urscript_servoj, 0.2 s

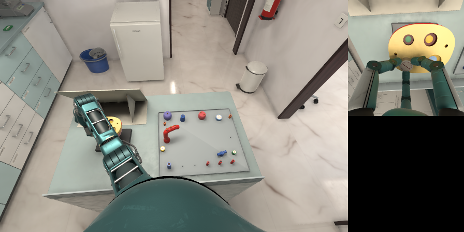R joints -33 41 63 15 -67 156, 548 333 1032, -1 -1 -100, -57 -82 1, 27, tips 0 -20 152, 19 11 152, -20 11 152. Torso joints 837. Base. Head -5 54. Camera 102 -6 1722, 58 -5 -81, -9 -100 0
servoj([-0.5716, 0.7078, 1.1041, 0.2676, -1.1776, 2.7259])
rq_move(209)
set_thumb([0.000, -0.020, 0.152])
set_index([0.019, 0.011, 0.152])
set_middle([-0.020, 0.011, 0.152])
set_torso([0.837])
set_base([0.000, 0.000, 0.0000])
set_head([-0.0856, 0.9507])

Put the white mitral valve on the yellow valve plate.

rq_move(208)
set_thumb([0.000, -0.021, 0.152])
set_base([0.000, 0.000, -0.0002])
set_head([-0.0832, 0.9506])
